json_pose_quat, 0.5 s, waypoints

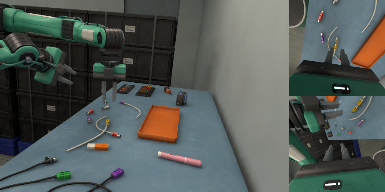R 611 -68 172, 22 85 -48, -12 -47 -88, 26. L 743 -28 104, 1 0 -100, 97 23 1, 23. Camera 996 -800 349, -15 95 -27, 98 18 8
{"right": {"position": [0.611, -0.068, 0.172], "rotation": [0.504, -0.854, 0.111, -0.065], "gripper": 0.026}, "left": {"position": [0.743, -0.028, 0.104], "rotation": [0.003, 0.619, 0.785, 0.004], "gripper": 0.023}}

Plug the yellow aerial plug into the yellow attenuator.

{"right": {"position": [0.612, -0.068, 0.171], "rotation": [0.504, -0.854, 0.110, -0.064]}, "left": {"position": [0.738, 0.001, 0.132], "rotation": [0.002, 0.619, 0.785, 0.002]}}
